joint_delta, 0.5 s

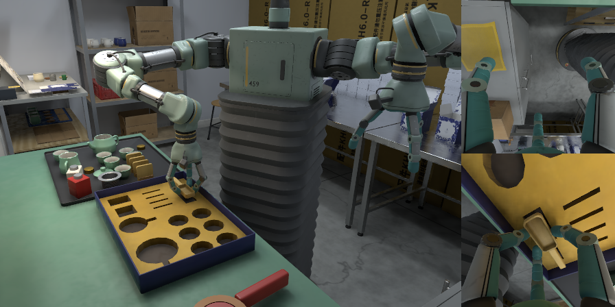R joints 86 35 -113 127 -133 86 -18, 361 -136 953, 0 0 -100, -1 -100 0, 35, tips 0 -24 145, 28 16 147, -19 9 145. L joints 123 75 -109 117 -118 121 -90, 376 404 1180, 0 0 -100, 0 -100 0, 142, tips 0 82 147, 71 -41 147, -71 -41 147. Torso joints 491. Base. Camera 1157 428 1456, -82 -43 -38, -47 88 0

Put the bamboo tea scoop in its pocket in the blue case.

R481498491487482489502485t500502499i492496498m505501499 B500500500
